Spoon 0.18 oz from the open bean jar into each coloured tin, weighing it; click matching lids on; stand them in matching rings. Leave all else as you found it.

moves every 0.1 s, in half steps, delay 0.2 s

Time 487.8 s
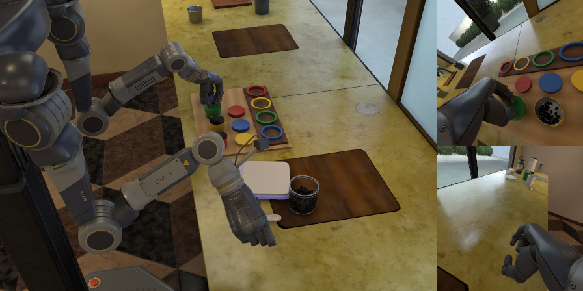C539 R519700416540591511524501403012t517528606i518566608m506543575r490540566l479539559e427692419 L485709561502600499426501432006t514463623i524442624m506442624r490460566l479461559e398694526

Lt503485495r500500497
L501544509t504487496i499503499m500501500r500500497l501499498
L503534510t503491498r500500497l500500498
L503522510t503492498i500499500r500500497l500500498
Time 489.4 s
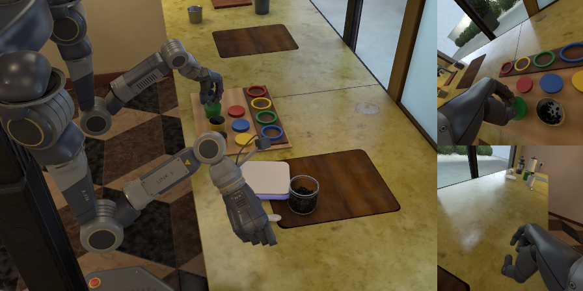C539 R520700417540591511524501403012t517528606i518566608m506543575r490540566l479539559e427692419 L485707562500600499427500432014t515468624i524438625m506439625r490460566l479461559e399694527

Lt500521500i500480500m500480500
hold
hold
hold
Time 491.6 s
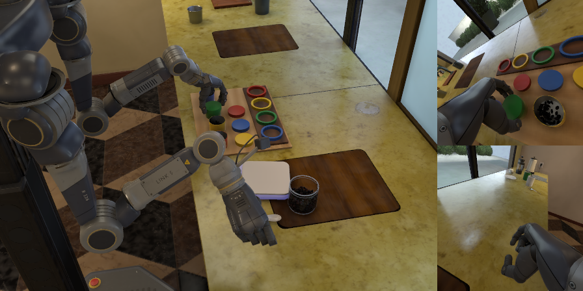C539 R520700417540591511524501403012t517528606i518566608m506543575r490540566l479539559e427692419 L486713562500600500426500432054t515488624i524420625m506419625r490460566l479461559e397694526

Lt501482498i499507499m500508498r500499498l500500498
Lt502467493i498513498m500515496r500500497
L497498499t503462490i498518497m500518495r500500497l501500497
L497490499t503464490r500500497
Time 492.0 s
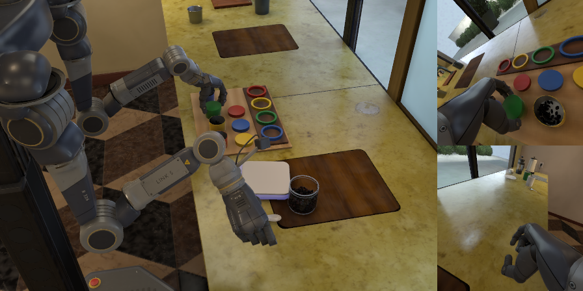C539 R520700417540591511524501403012t517528606i518566608m506543575r490540566l479539559e427692419 L486713562500600500426500432050t515486624i524421625m506420625r490460564l478461558e397694526

L497476499t503463490i498521496m500520495r500500497l501499498
L500458500r500500497l500500498
L500442500r500500497l500500498
L497444499
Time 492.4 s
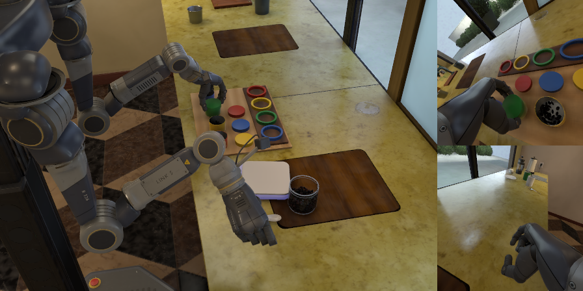C539 R520700417540591511524501403012t517528606i518566608m506543575r490540566l479539559e427692419 L486707562500600500426500432050t515486624i524422625m506421625r490460561l479460555e400694527

L497458499t503462489i498519496r500499497l500499498
L497476499
hold
Lr499499499l500499498
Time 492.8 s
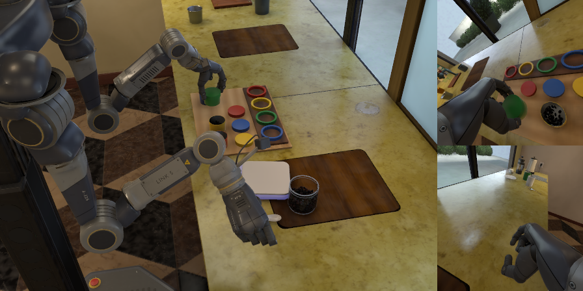C539 R520700417540591511524501403012t517528606i518566608m506543575r490540566l479539559e427692419 L485698562500600500426500432050t515486624i524422625m506421625r491459558l479460553e405693528

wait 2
L510498497500502500500t502468492i499517497m499517496r500499499
L528498492500506500500t502471493i499515497m499515496
L555500486500512500500t501473495i499514498m500514497r500499499
L580500478500518500500t501475495i499513498m500513497
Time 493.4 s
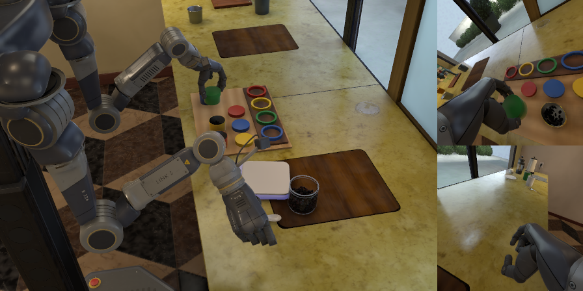C539 R520700417540591511524501403012t517528606i518566608m506543575r490540566l479539559e427692419 L488698561500600500425500434050t515486624i524422625m506421625r490458556l478459551e408693529

L598498473499520498500t501476495i499512498
L606498471499522498500m500512497
L604498470500522500500t502477496i498511498
L597498472501522497500
